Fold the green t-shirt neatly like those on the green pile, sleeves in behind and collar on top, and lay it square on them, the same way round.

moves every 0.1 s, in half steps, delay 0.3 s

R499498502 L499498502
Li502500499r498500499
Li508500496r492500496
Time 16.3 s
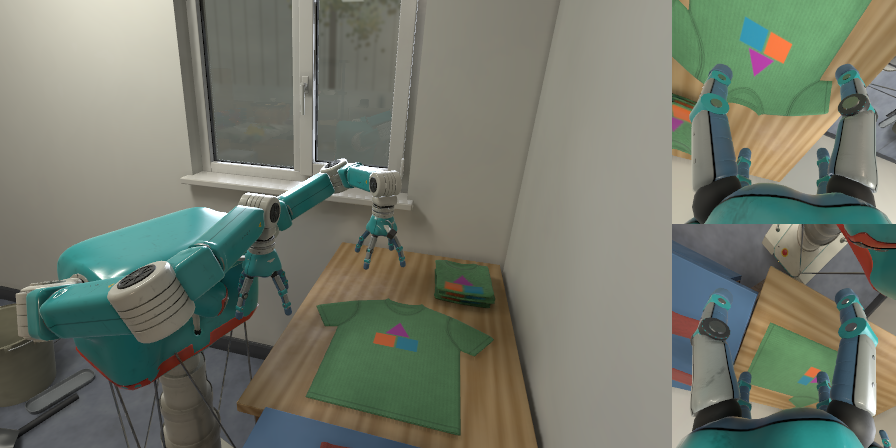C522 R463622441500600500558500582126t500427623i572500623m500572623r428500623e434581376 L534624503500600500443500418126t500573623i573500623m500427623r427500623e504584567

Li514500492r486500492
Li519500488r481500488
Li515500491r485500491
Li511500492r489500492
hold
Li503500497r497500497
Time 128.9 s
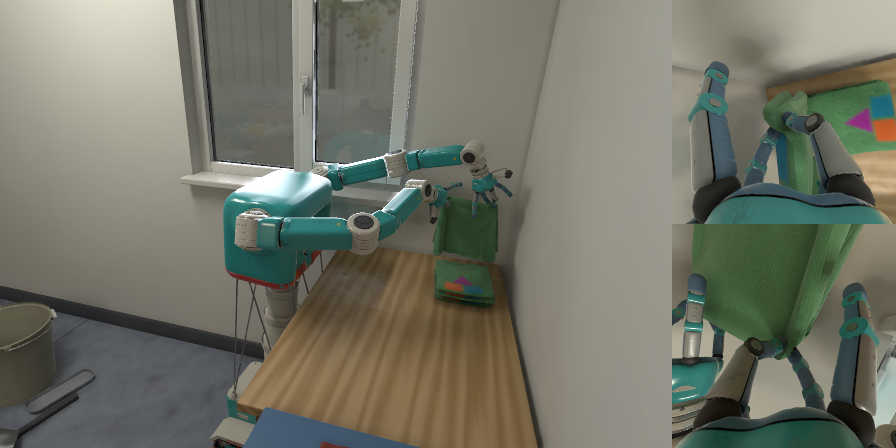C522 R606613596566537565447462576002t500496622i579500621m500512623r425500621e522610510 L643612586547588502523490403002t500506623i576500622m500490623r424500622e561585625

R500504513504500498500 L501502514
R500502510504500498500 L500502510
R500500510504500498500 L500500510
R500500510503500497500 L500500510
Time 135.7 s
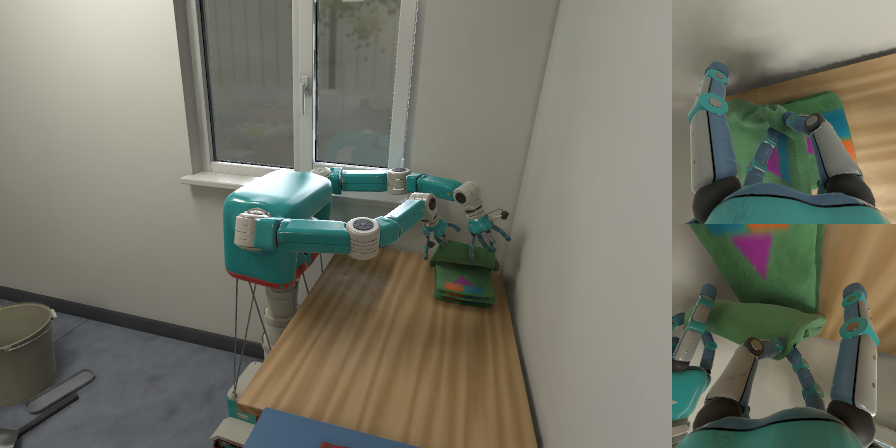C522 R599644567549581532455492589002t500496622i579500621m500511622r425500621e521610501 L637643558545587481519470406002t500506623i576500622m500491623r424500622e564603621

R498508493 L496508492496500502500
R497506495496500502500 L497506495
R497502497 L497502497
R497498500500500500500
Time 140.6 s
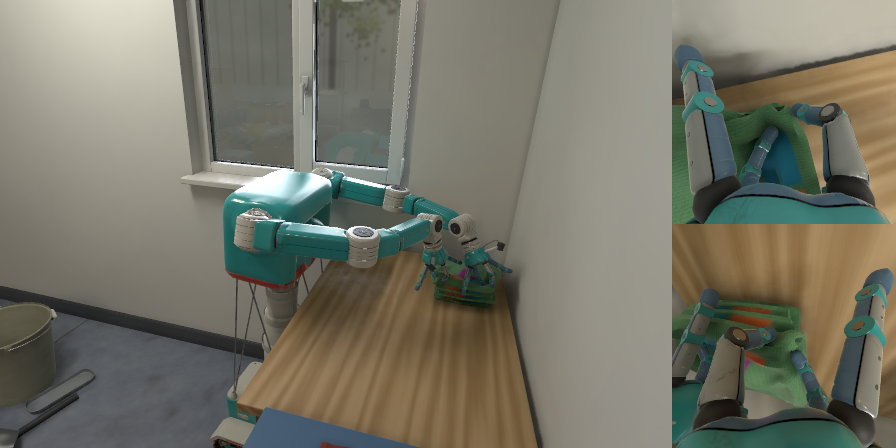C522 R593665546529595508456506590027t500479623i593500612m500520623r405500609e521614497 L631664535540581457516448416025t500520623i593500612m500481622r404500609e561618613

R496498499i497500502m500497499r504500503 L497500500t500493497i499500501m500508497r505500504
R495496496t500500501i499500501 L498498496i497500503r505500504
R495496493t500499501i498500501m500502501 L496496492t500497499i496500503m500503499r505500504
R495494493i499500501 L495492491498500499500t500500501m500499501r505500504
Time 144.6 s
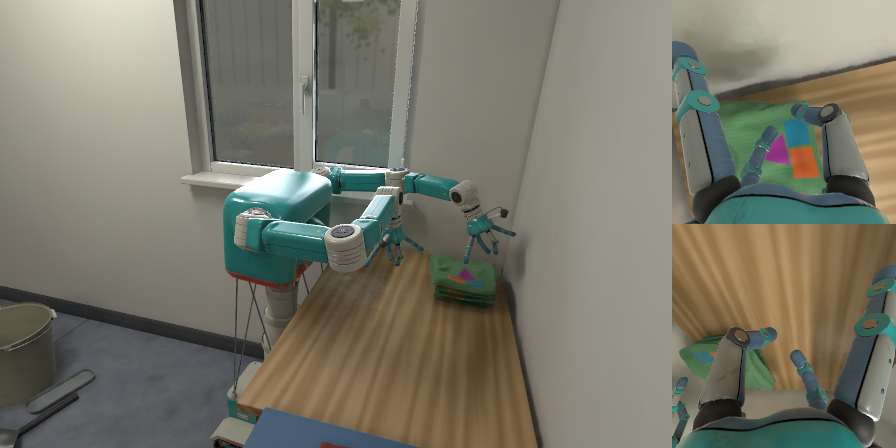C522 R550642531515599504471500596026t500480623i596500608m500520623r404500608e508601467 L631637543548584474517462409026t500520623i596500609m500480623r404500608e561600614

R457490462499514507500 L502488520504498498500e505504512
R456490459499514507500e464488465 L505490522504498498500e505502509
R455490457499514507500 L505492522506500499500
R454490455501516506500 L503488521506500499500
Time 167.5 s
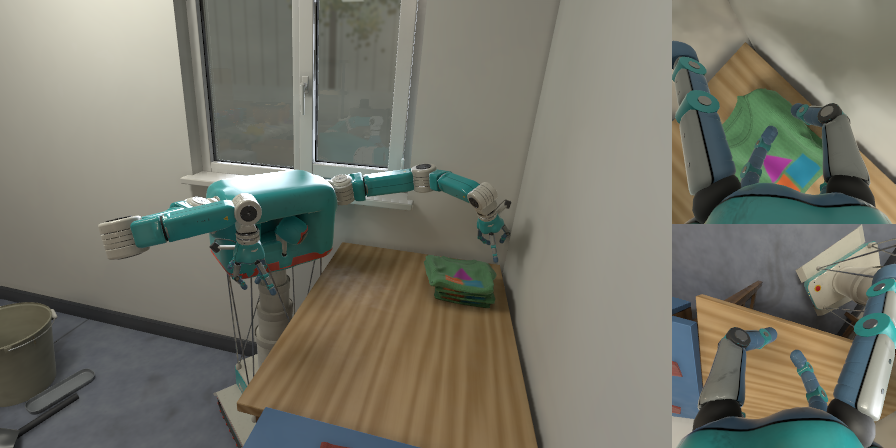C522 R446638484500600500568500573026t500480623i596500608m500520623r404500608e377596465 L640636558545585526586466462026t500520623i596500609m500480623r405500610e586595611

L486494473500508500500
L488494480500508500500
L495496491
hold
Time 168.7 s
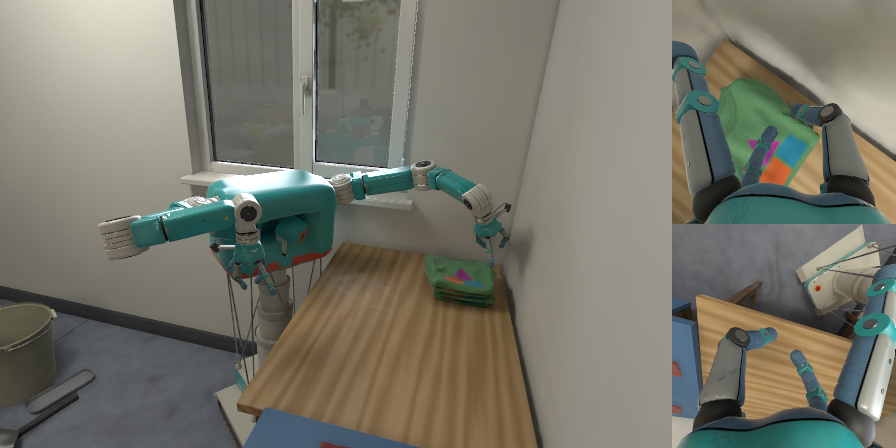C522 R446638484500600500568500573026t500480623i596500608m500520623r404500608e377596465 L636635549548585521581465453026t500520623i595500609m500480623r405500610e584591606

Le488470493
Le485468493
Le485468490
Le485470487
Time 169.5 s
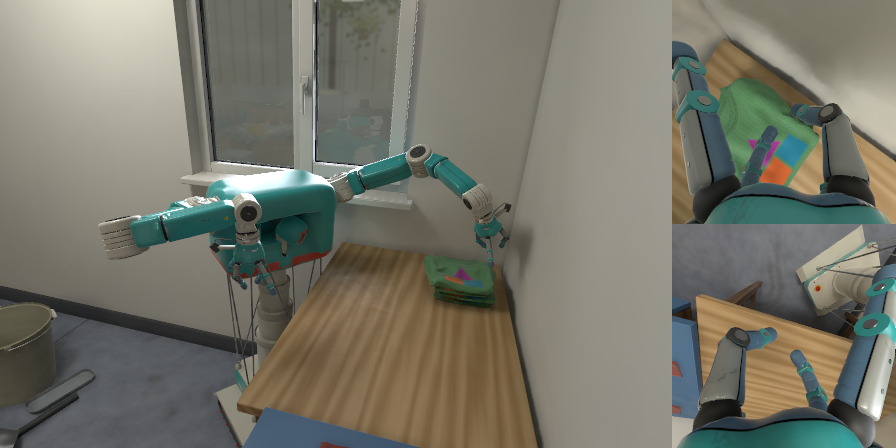C522 R446638484500600500568500573026t500480623i596500608m500520623r404500608e377596465 L636635549548585521581466453026t500520623i595500609m500480623r405500610e579577602

hold
hold
hold
hold
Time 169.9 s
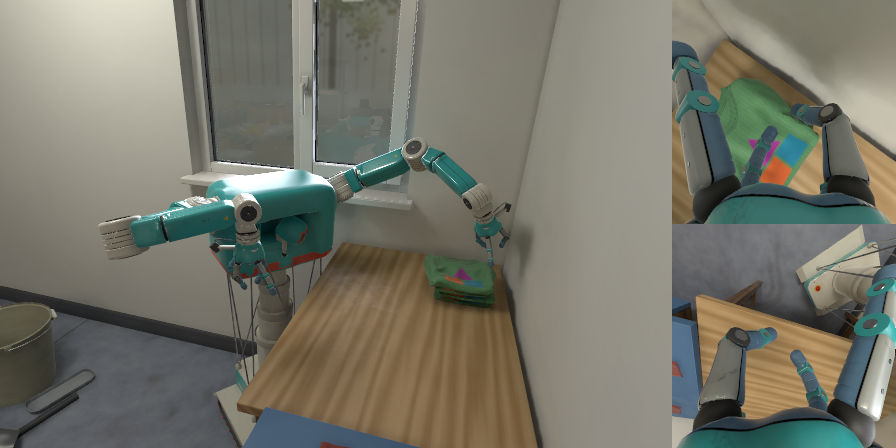C522 R446637484500600500568500573026t500480623i596500608m500520623r404500608e377596465 L635635549548585521581466453026t500520623i595500609m500480623r405500610e575571599

hold
L499498504497500503500t500507500m500494500
L501498508494498508500t500515500m500485500
L500498510492498509500t500522500m500478500
L500498510492498509500t500525500m500473500e512512520
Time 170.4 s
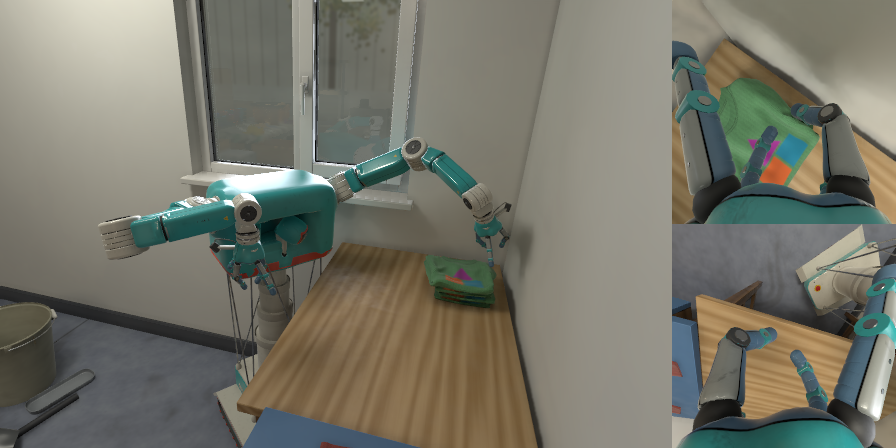C522 R446638484500600500568500573026t500480623i596500608m500520623r404500608e377596465 L635635549548585521581466453026t500520623i595500609m500480623r405500610e574570598

L500500510492498509500t500527500m500471500e513514521
L500502513493496512500t500528499m500471499e511514522
L499502514491496514500t500523500m500478500e512516523
L500502516490496515500t500515499m500484499e514522527
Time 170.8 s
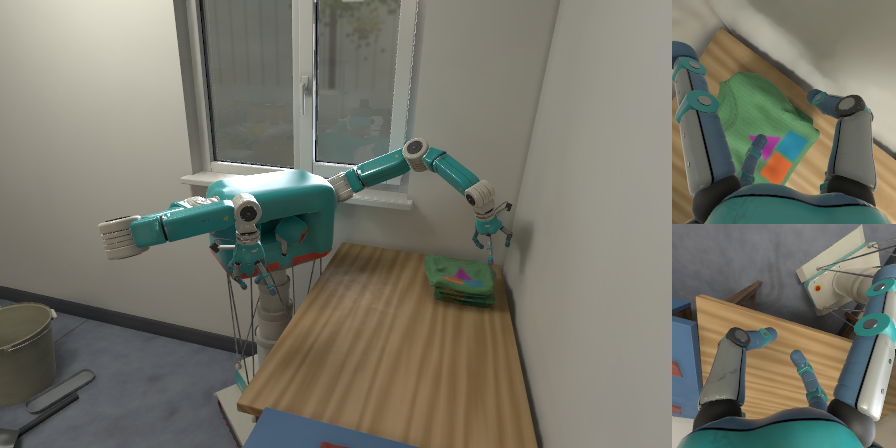C522 R446638484500600500568499573026t500480623i596500608m500520623r404500608e377596465 L635635551541589517584469456075t500545624i595500609m500457624r405500610e576572602

L500502518487496515500t500506499e517522527
L499504520488496518500
L499504520488494518500
L499506520488494518500
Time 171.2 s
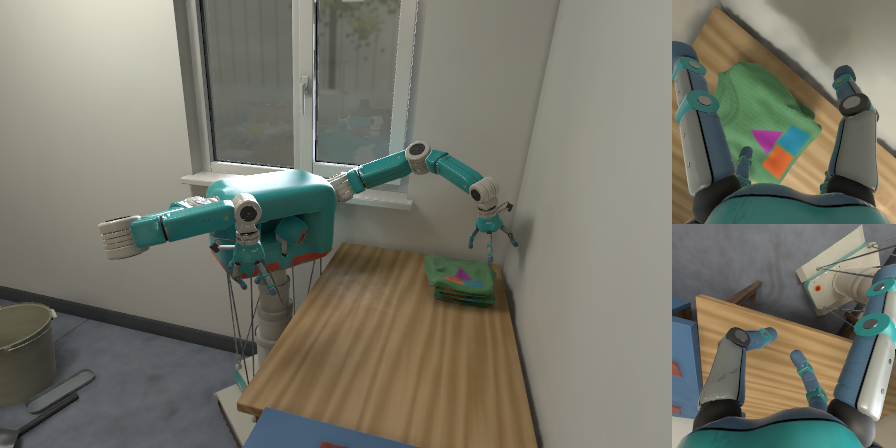C522 R446638484500600500568499573026t500480623i596500608m500520623r404500608e377596465 L635637554531594511589476461126t500572623i595500609m500429623r405500610e579576607

L501510521486496520500
L502512523486494520500
L499512523488494518500
L499512523487496515500
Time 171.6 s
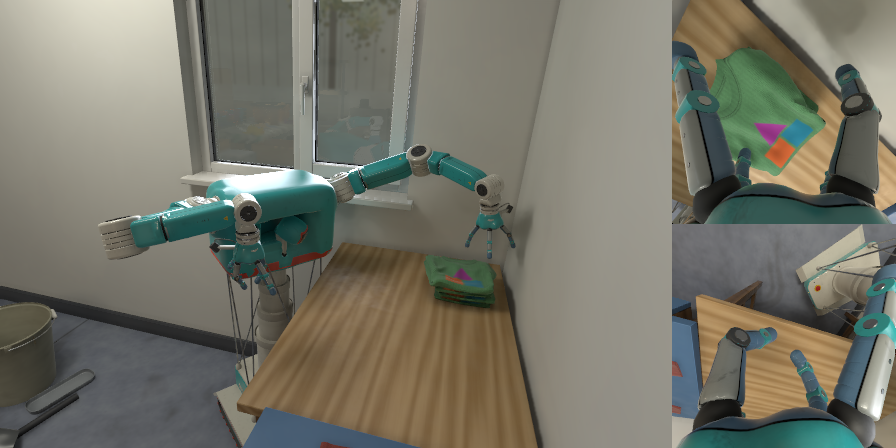C522 R446638484500600500568499573026t500480623i596500608m500520623r404500608e377596465 L635639558515599501593486467126t500573623i595500609m500427623r405500610e581580613

L499516523490496515500
L501516521493496512500
L502516520495498509500
L502516520496498507500
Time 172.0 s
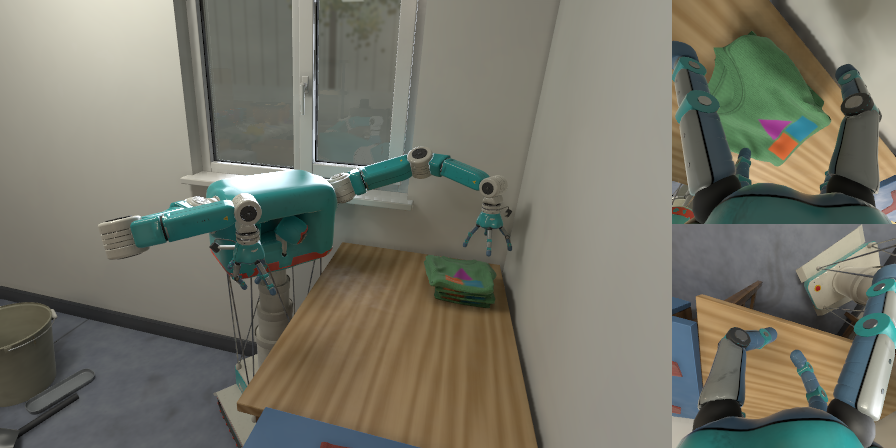C522 R446637484500600500568500573026t500480623i596500608m500520623r404500608e377596465 L635642562504600493595494471126t500573623i595500609m500427623r405500610e582582617

L500516518
L500518518
L500520516
L499520514502500501500
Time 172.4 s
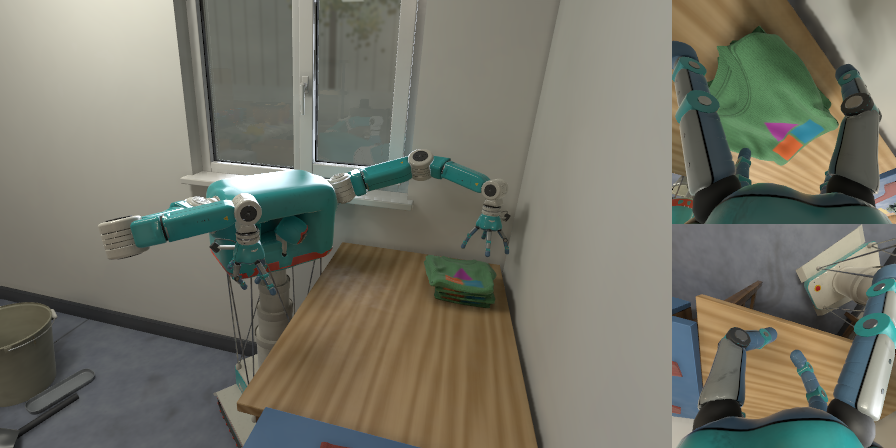C522 R446637484500600500568500573026t500480623i596500608m500520623r404500608e377596465 L635647566497599490596500473126t500573623i595500609m500427623r405500610e583585620

L500520513
L501520511
L501518511501500498500
L500518510
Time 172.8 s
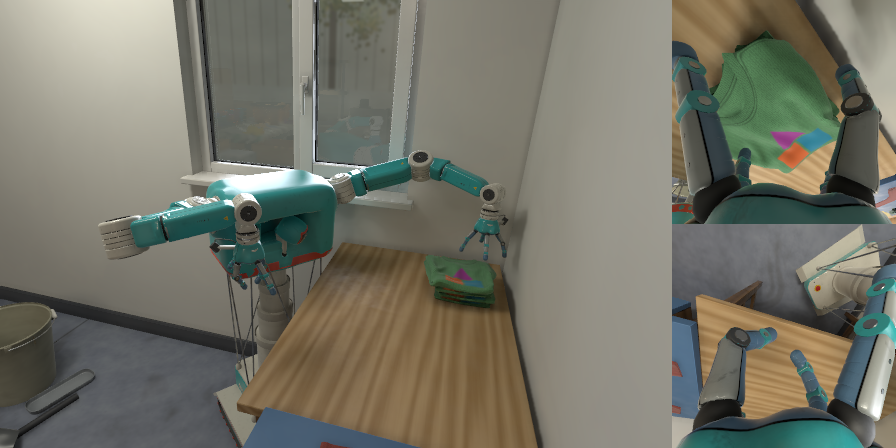C522 R446637484500600500568500573026t500480623i596500608m500520623r404500608e377596465 L635651569496599491596501473126t500573623i595500609m500427623r405500610e584586622

L501516508503500500500
L501514508503500500500
L501512506501500498500
L499512504503500497500
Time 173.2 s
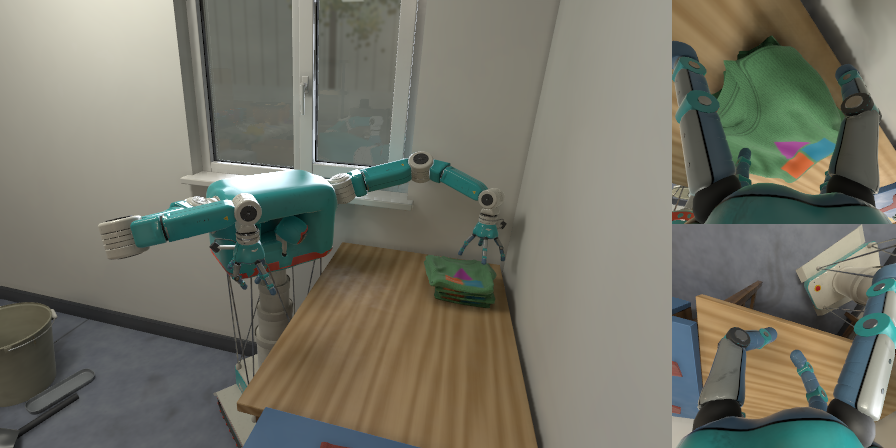C522 R446637484500600500568500573026t500480623i596500608m500520623r404500608e377596465 L636656571497600491596501473126t500573623i595500609m500427623r405500610e584588623

L499510504
L499508504503500500500
L499506504
L499506504501500498500
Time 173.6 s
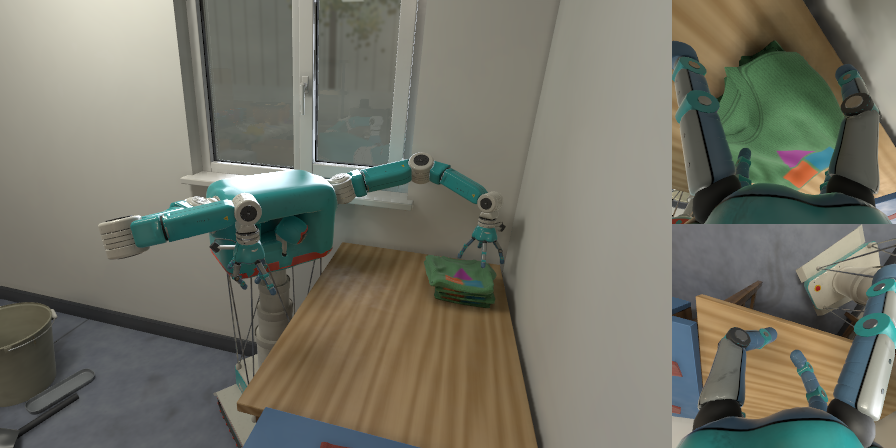C522 R446637484500600500568500573026t500480623i596500608m500520623r404500608e377596465 L636659572498600494596500473126t500573623i595500609m500427623r405500610e584589623

L500502503
hold
hold
hold
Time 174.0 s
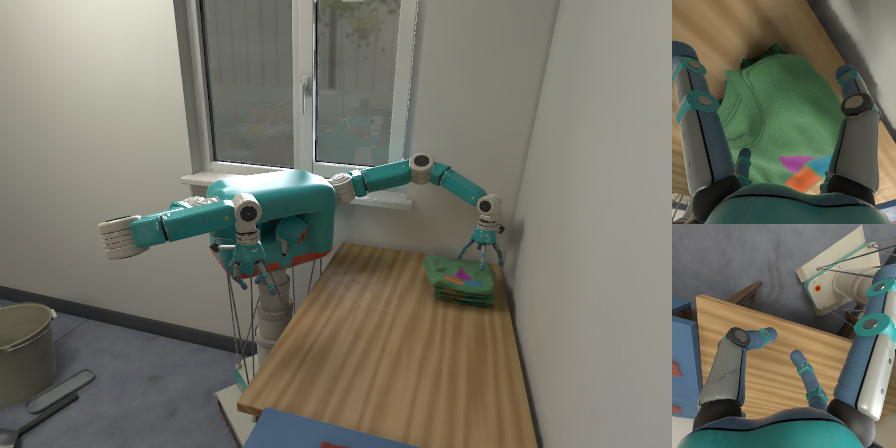C522 R446637484500600500568500573026t500480623i596500608m500520623r404500608e377596465 L636661573499600495596500473126t500573623i595500609m500427623r405500610e584590623

L499500502
L499506502
L499512502
L499516502500500503500
L499518502
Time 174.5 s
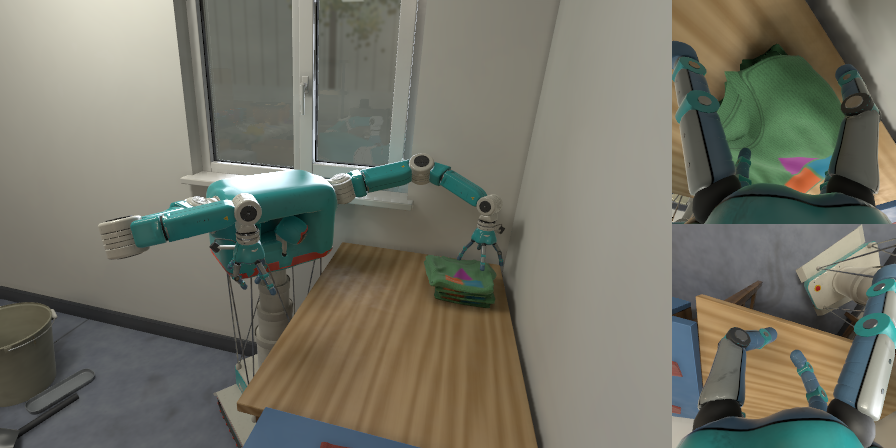C522 R446637484500600500568500573026t500480623i596500608m500520623r404500608e377596465 L636662573499600495596500473126t500573623i595500609m500427623r405500610e585590623

L500520500
L499520502502500501500
L499518502
L500514503
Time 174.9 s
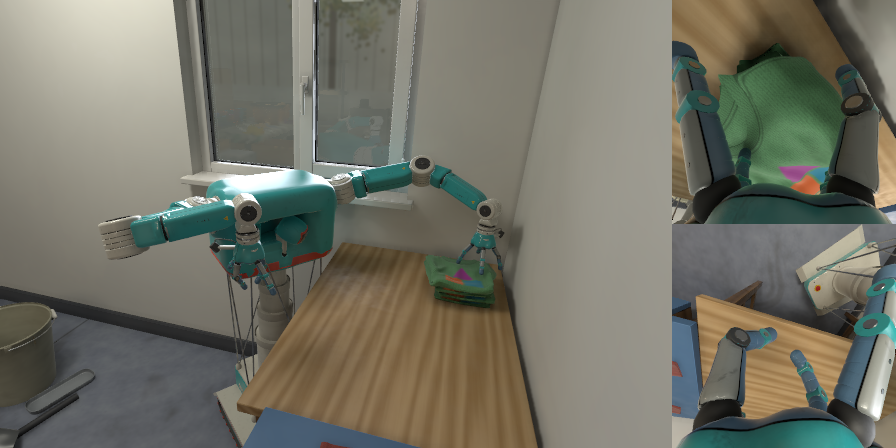C522 R446637484500600500568500573026t500480623i596500608m500520623r404500608e377596465 L636666573497600495596501473126t500573623i595500609m500427623r405500610e585591622

L500514503500500500500m500502501
hold
hold
L497510503m500504502
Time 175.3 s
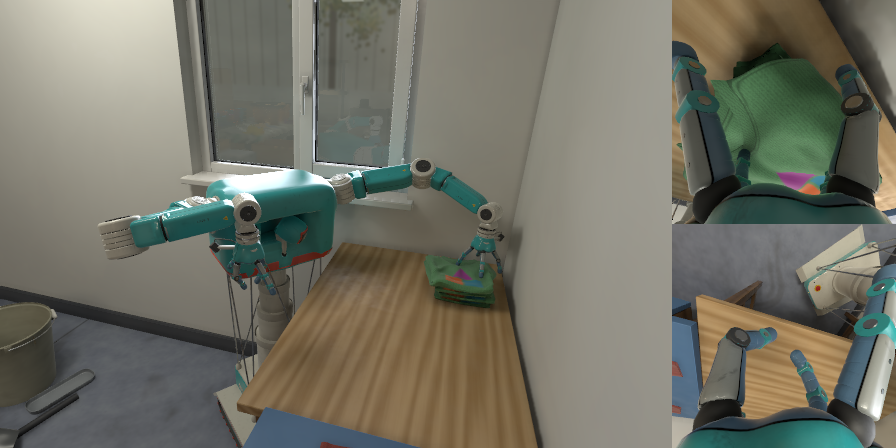C522 R446637484500600500568499573026t500480623i596500608m500520623r404500608e377596465 L636669573496600496596503473126t500573623i595500609m500425622r405500610e586593620

hold
Lt500495501m500507502
L497510503500500497500t500487501m500514501
L495510503500500500500t500487501
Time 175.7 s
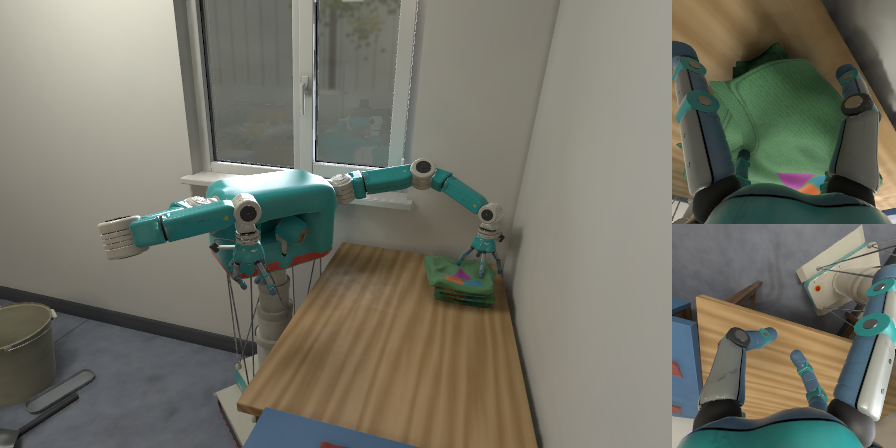C522 R446638484500600500568499573026t500480623i596500608m500520623r404500608e377596465 L636669573494600496596504473126t500573623i595500609m500425622r405500610e586594619

L495508503501500498500t500490500m500514501
L497506503501500498500t500494500m500516502
L497506503t500495499m500517502
L497504503m500509502
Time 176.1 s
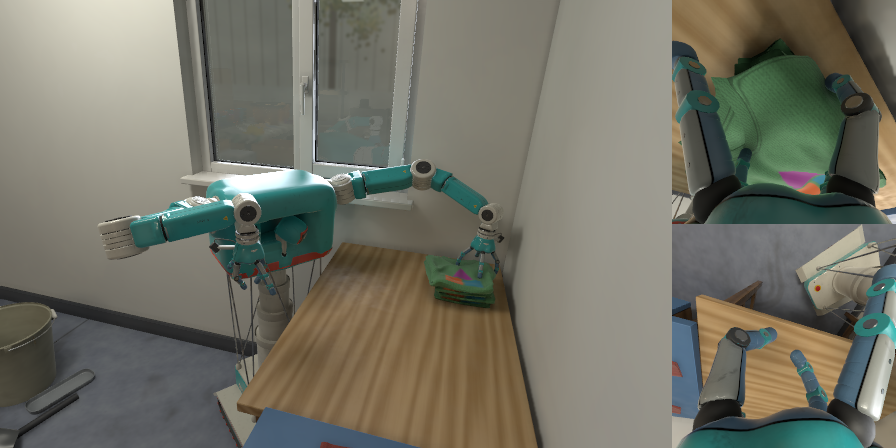C522 R446638484500600500568499573026t500480623i596500608m500520623r404500608e377596465 L635669573492600496596507473117t500560624i595500609m500430621r405500610e586594619

L497504503t500496499m500505502
L497504503t500496500
L497504503498500496500t500495500
L495504503t500495500m500504502
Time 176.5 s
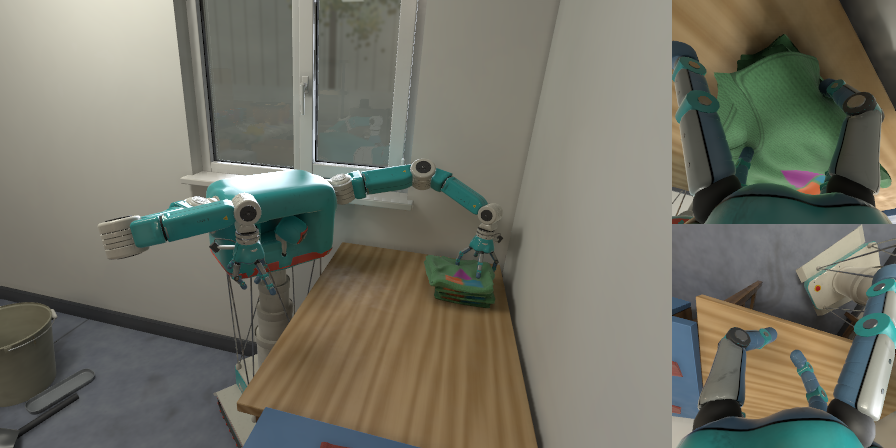C522 R446637484500600500568499573026t500480623i596500608m500520623r404500608e377596465 L634669573491600497596508472107t500555623i595500609m500434621r405500610e586594619

L495504503t500495500
L493506505t500495500
L493506505t500494500
L492506504t500496501m500518503r500500499
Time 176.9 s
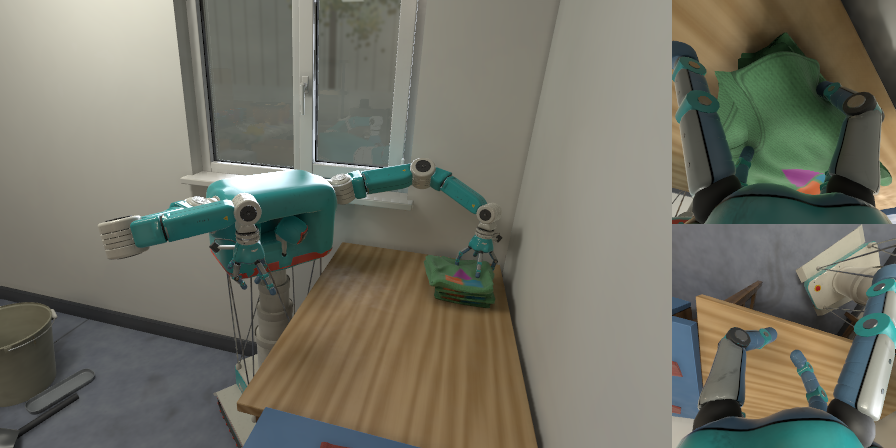C522 R446637484500600500568500573026t500480623i596500608m500520623r404500608e377596465 L633669573492600496596507472103t500552623i595500609m500435622r405500610e586593620

L491506505499500494500t500485500i497500502m500533501r502500502
L491506505t500476497i495500504m500545496r505500504
L493508505t500474497i493500505m500543495r505500504
L493510505t500473496i495500504m500538493r506500504
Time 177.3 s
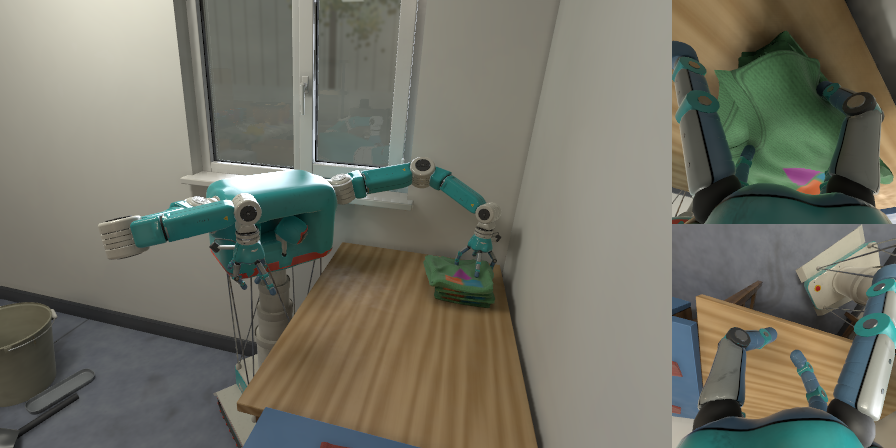C522 R446637484500600500568500573026t500480623i596500608m500520623r404500608e377596465 L632669574492600496596507473101t500553623i595500609m500438622r406500611e585593621

L491512505t500469493i497500502m500530491r505500504
L491508505t500474493r506500504
L491504505t500479495i499500500m500511497r506500504
L492500504t500490499i498500501m500501502r504500502e496492505
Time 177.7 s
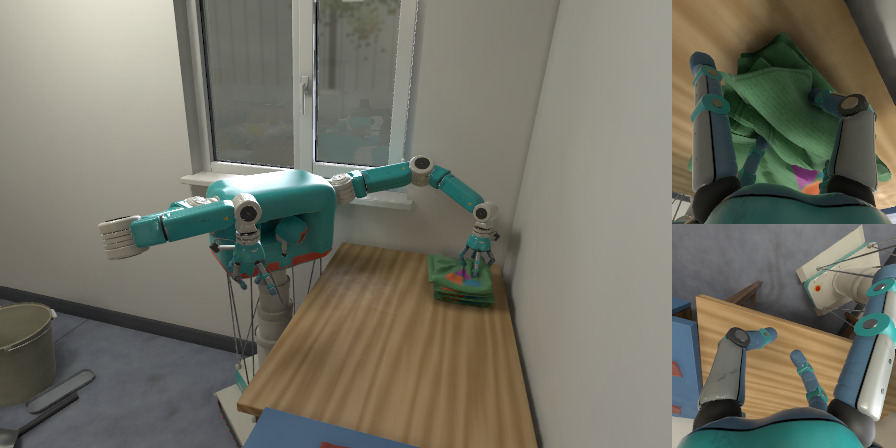C522 R446638484500600500568500573026t500480623i596500608m500520623r404500608e377596465 L632669574494600496596504473049t500538622i586500617m500475619r412500615e585592624

L495500503t500495501i496500502m500497504r504500502e497492500
L495502503501500498500t500498501i495500503m500495504r504500502
Lt500498501i496500502m500495504r505500503
Li499500501r504500502
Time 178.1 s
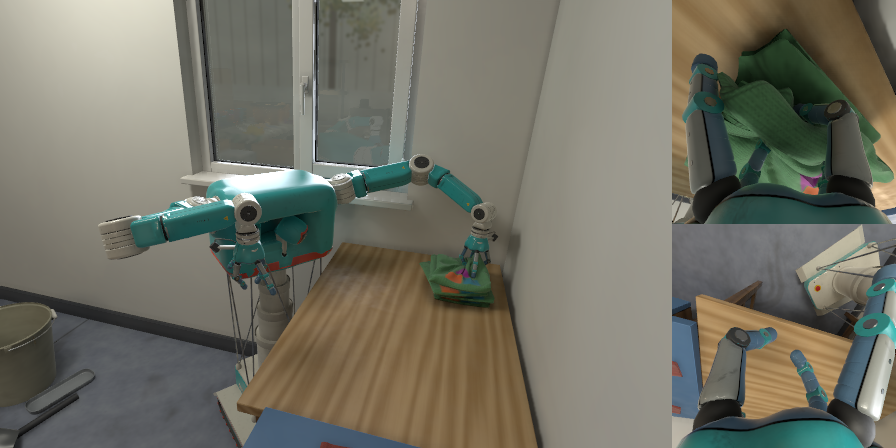C522 R446637484500600500568500573026t500480623i596500608m500520623r404500608e377596465 L631669574495600495596504473023t500521620i584500618m500485617r415500617e585591625

Li502500498m500493504r502500501
Lt500498500i506500496r499500499
Li507500495m500492504r496500498
Lt500499500i508500495r495500497
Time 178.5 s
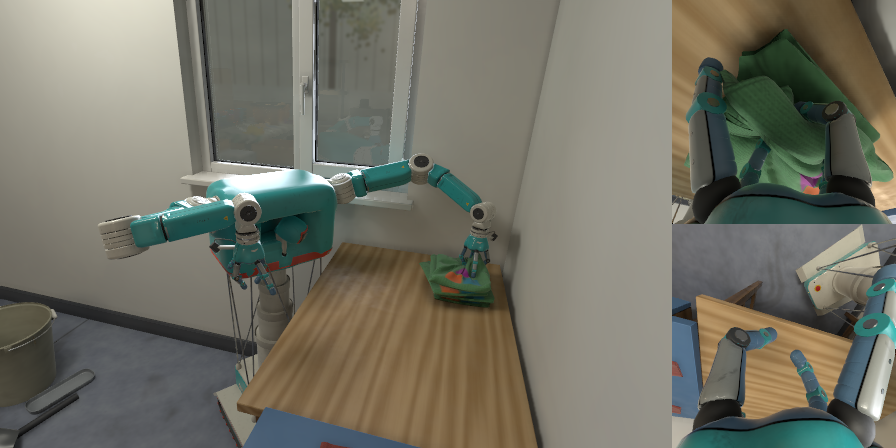C522 R446637484500600500568500573026t500480623i596500608m500520623r404500608e377596465 L630669574496600495596503473024t500523622i581500620m500485618r416500618e585590625

Li507500496m500491504r495500497
Li505500496r495500496
Lt500499500i503500497r495500496
Lt500502500i505500496m500487504
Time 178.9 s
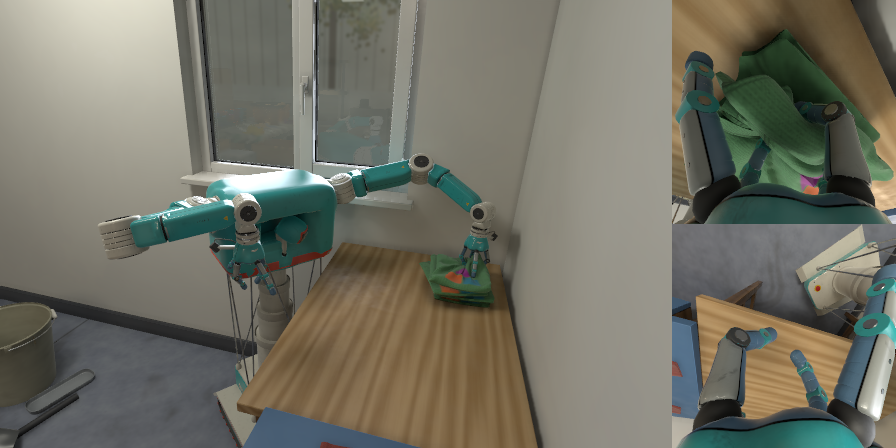C522 R446637484500600500568500573026t500480623i596500608m500520623r404500608e377596465 L630669574496600496596503473025t500523623i588500615m500485618r411500614e585590625

Li505500496r496500496
Lr496500496
Li502500497m500487504r496500496
Li504500496
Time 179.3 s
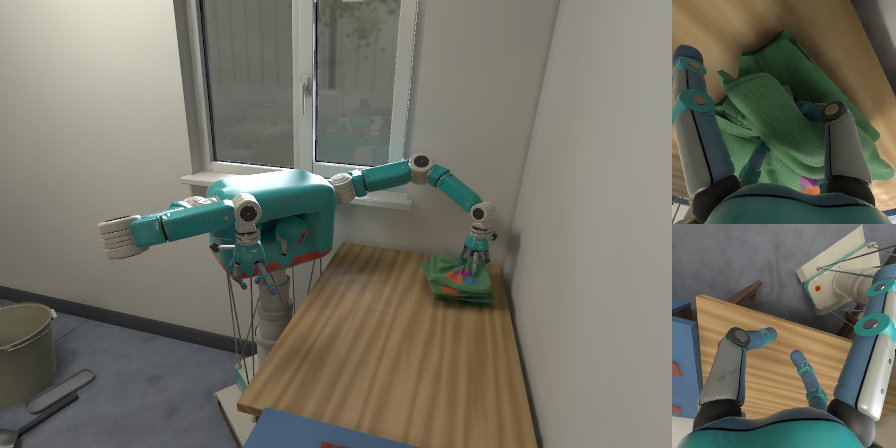C522 R446637484500600500568500573026t500480623i596500608m500520623r404500608e377596465 L630669574496600496596503473028t500524623i594500610m500483618r406500611e585590625

hold
Lm500487504r496500496
Li504500496r496500496
Li504500496
Lm500487503r496500496
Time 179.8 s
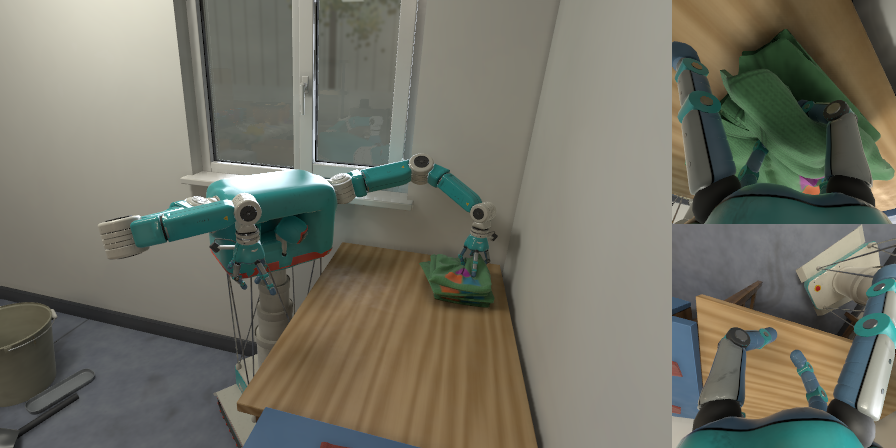C522 R446637484500600500568500573026t500480623i596500608m500520623r404500608e377596465 L630669574495600496596503473032t500525623i596500608m500480619r405500610e585590625

Lr496500496
Li501500499r496500496
Lm500487503r496500496
hold
Lm500487503
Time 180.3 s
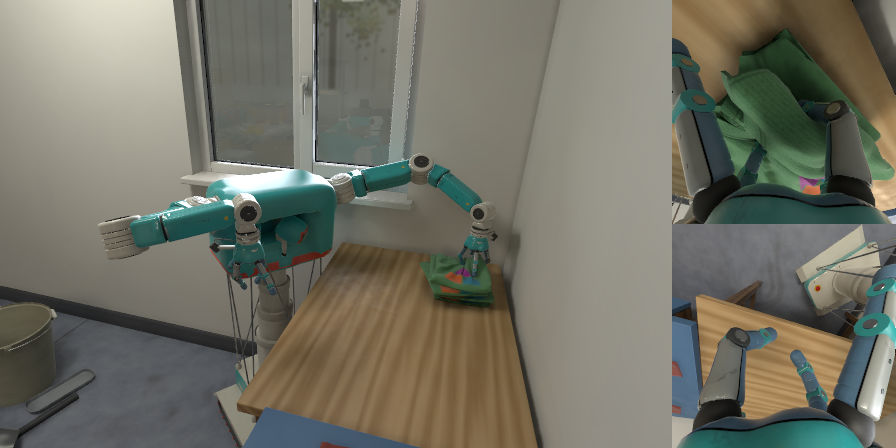C522 R446637484500600500568500573026t500480623i596500608m500520623r404500608e377596465 L630669574495600496596503473035t500525623i599500606m500477618r404500609e585590625

Lm500487503
hold
Lm500487502
hold
Lm500487502
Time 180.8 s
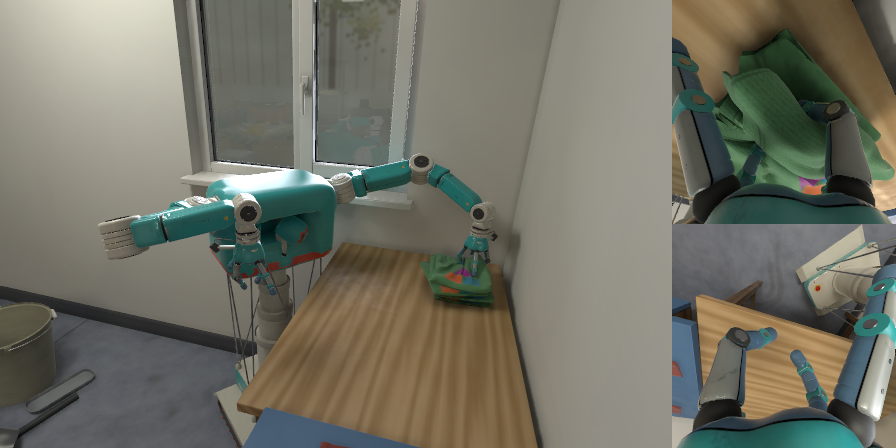C522 R446637484500600500568500573026t500480623i596500608m500520623r404500608e377596465 L630669574495600496596503473040t500525623i599500606m500472619r401500606e585590625

Lm500488502
hold
hold
hold
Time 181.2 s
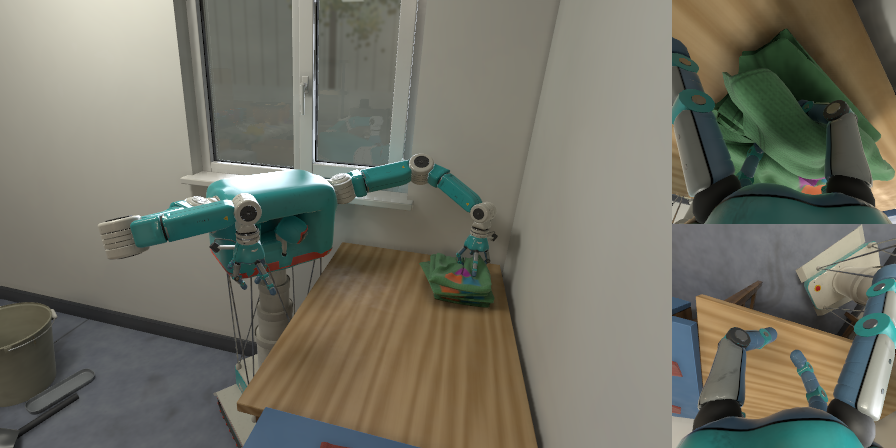C522 R446637484500600500568500573026t500480623i596500608m500520623r404500608e377596465 L630669574495600496596503473044t500525623i599500606m500467618r401500606e585590625

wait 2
L497502503
L497500503
L497498503
L497496503
Lm500493502
L499496502
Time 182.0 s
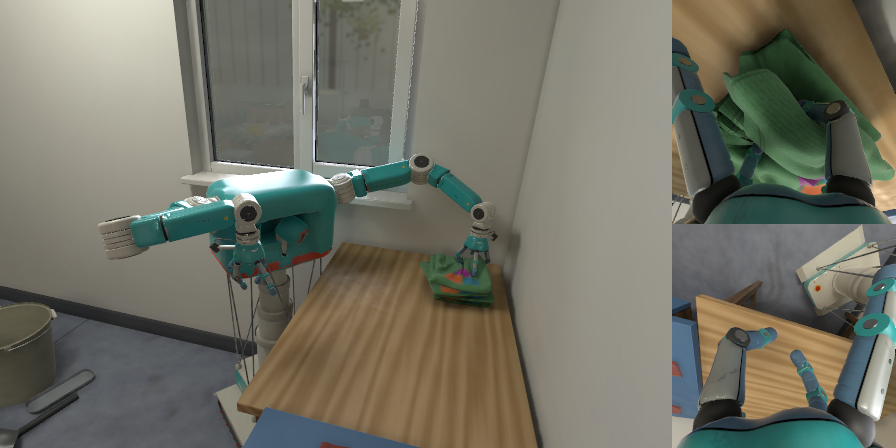C522 R446637484500600500568500573026t500480623i596500608m500520623r404500608e377596465 L630669574495600496596504473048t500525623i599500606m500464619r401500606e585590625

L499494502m500494502
hold
L499496502m500495501
L499496502m500495501
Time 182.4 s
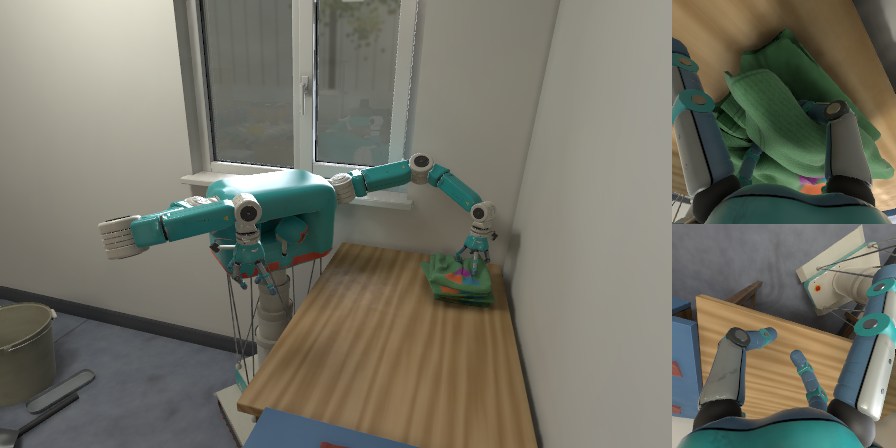C522 R446637484500600500568500573026t500480623i596500608m500520623r404500608e377596465 L630668574495600496596504473052t500525623i599500606m500459620r401500606e584590625

Lm500495501
Lm500495501
Lm500496501
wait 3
L500496500t500512500i497500503m500508500r502500502
L503494500t500524500m500500501
L506492499t500527500m500492501
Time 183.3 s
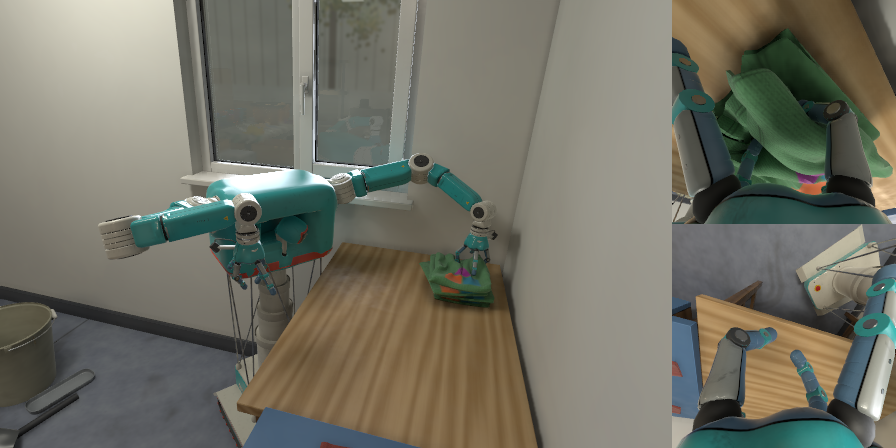C522 R446637484500600500568500573026t500480623i596500608m500520623r404500608e377596465 L630668575495600496596504473059t500525623i599500606m500453623r401500606e584590625

L506492499m500488500r501500501
L506490499m500492500
L506490499
L504488498
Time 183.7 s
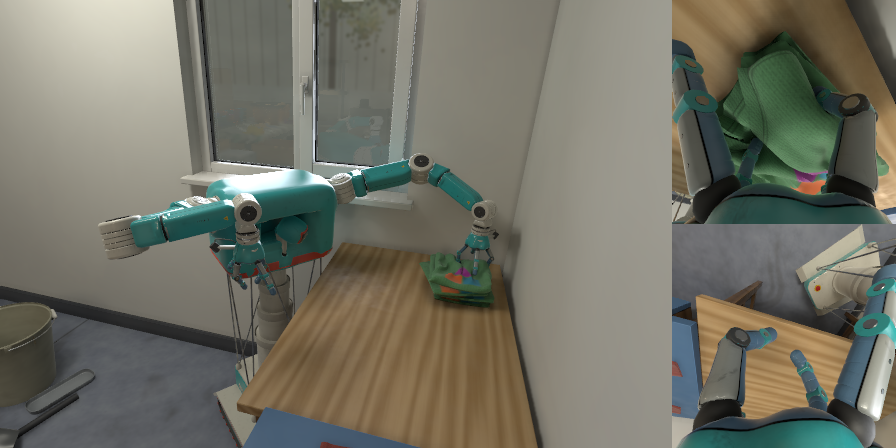C522 R446637484500600500568500573026t500480623i596500608m500520623r404500608e377596465 L631667574495600496596504473085t500549623i597500608m500451624r403500608e584590625

L503486500
L503484500
L501482498
L500478497
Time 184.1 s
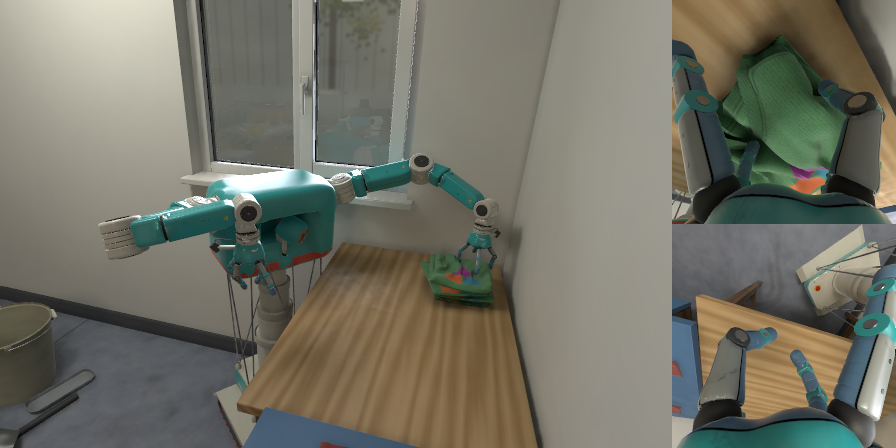C522 R446637484500600500568500573026t500480623i596500608m500520623r404500608e377596465 L632665574495600496596504473095t500554623i596500608m500445624r403500608e585590624

L500474497
L498470496
L497466495
L498466493
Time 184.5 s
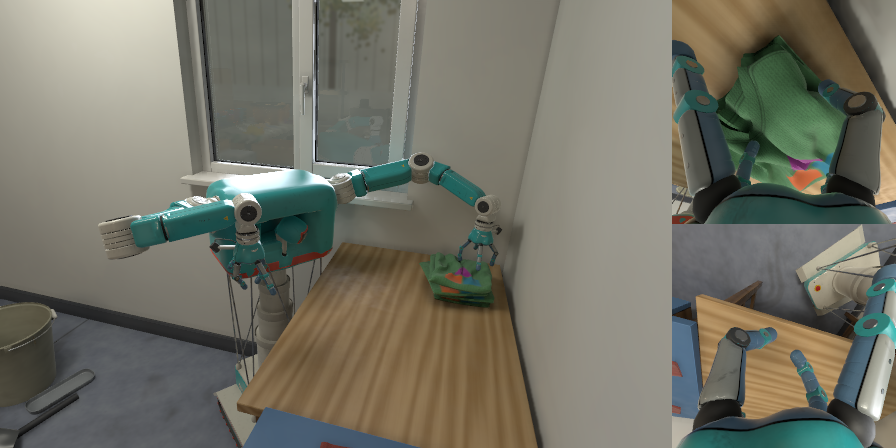C522 R446637484500600500568500573026t500480623i596500608m500520623r404500608e377596465 L633661573495600496596503472095t500554623i596500608m500445624r403500608e584589623

L498468496
L498474496
L498478496
hold
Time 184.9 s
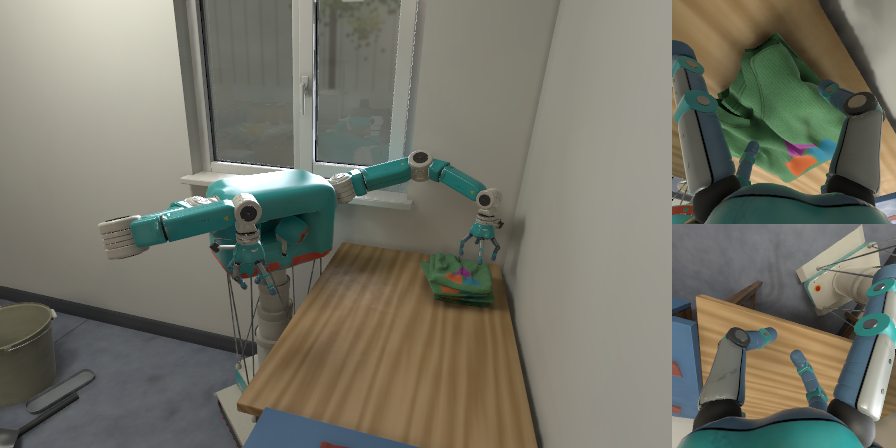C522 R446637484500600500568500573026t500480623i596500608m500520623r404500608e377596465 L632655572495600496596503472095t500554623i596500608m500445624r403500608e584587623

hold
hold
hold
R499494502
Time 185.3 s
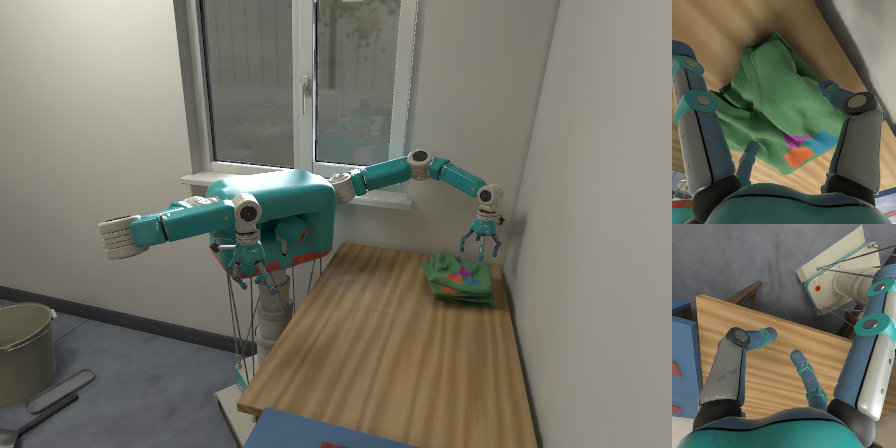C522 R446637484500600500568500573026t500480623i596500608m500520623r404500608e377596465 L632651571495600496596503472095t500554623i596500608m500445624r403500608e583586623

R499490502 Le500494497
R499486502
R499484502e503498497 Le500490497
R499482502e503496497 Le501488496
R500480500e501488498 Le501486496
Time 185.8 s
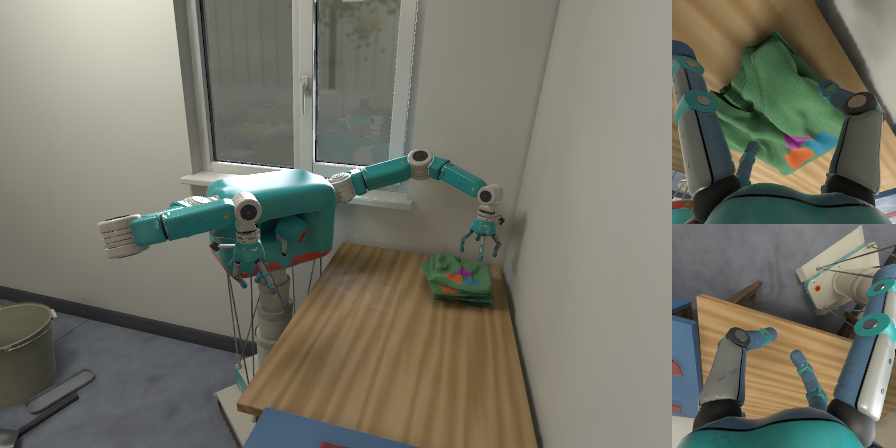C522 R446636484500600500568500573026t500480623i596500608m500520623r404500608e377596465 L632651571495600496596504472095t500554623i596500608m500445624r403500608e583585623

R499478502e500484500 Le503486497
R499472502e500482500 Le503484497
R499470502e502478501 L499500502e502482494
R499468502e502476501 Le502482494
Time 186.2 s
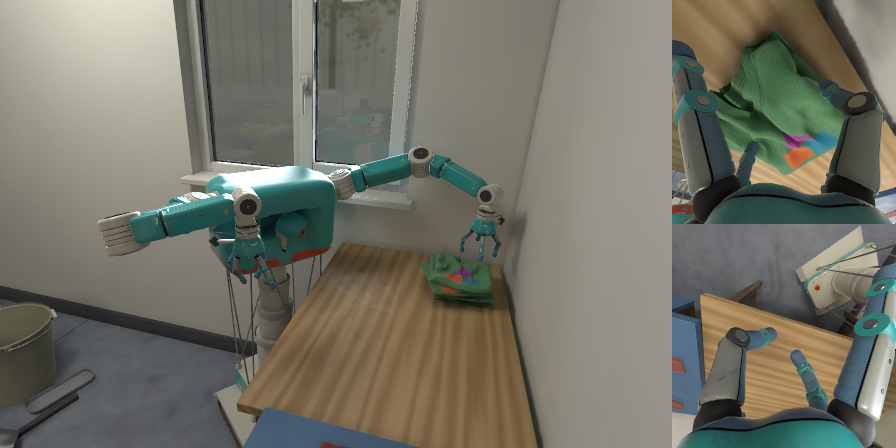C522 R446633484500600500568500573026t500480623i596500608m500520623r404500608e378594465 L632652571495600496596504473095t500554623i596500608m500445624r403500608e583583622

R499466502e502474501 Le502480494
R499464502e502470501 Le502480494
R499462502e502470501 Le502480494
R500460503e502468501 Le504480493
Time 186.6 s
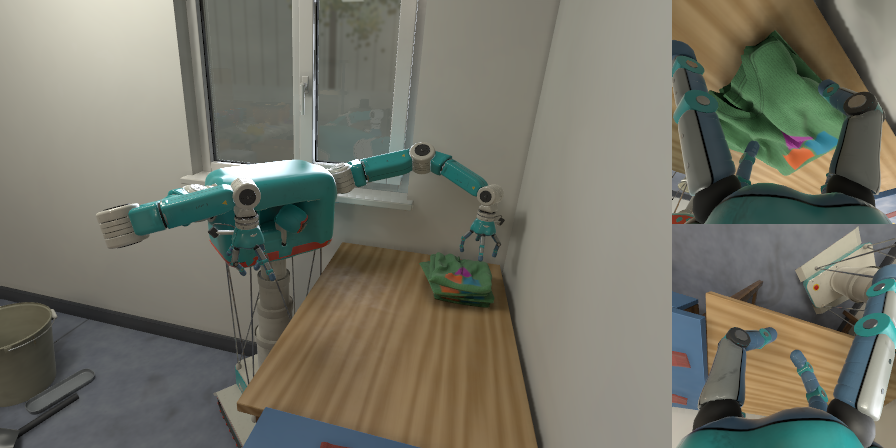C522 R446626484500600500568500573026t500480623i596500608m500520623r404500608e378589465 L632652571495600496596504472095t500554623i596500608m500445624r403500608e584579621

R500458500e502466501 Le504480493
R500456500e502464501 Le502480491
R499454502e502466501 Le502482491
R499458502e502470501 L499496502e504484493
